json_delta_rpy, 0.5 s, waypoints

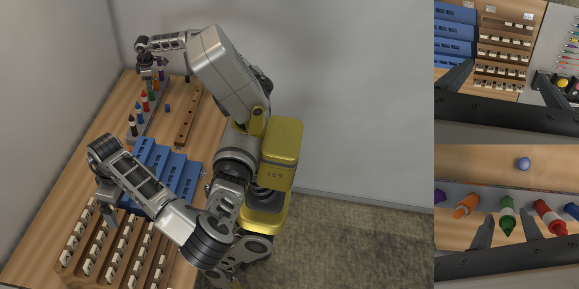R 554 -395 115, 0 0 -100, -39 92 0, 44. L 290 342 361, 0 0 -100, 0 100 0, 110. Base. Camera -73 776 1159, 17 -65 -74, -97 -26 0

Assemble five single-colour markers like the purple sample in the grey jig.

{"right": {"position": {"x": -1.7, "y": 19.3, "z": 56.0}, "rotation": {"roll": 0.3, "pitch": -0.7, "yaw": 14.2}, "grip": 0.46}, "left": {"position": {"x": 0.0, "y": 0.1, "z": -0.1}}, "base": {"forward": -0.1, "left": 0.0, "turn_left": 0.0}}
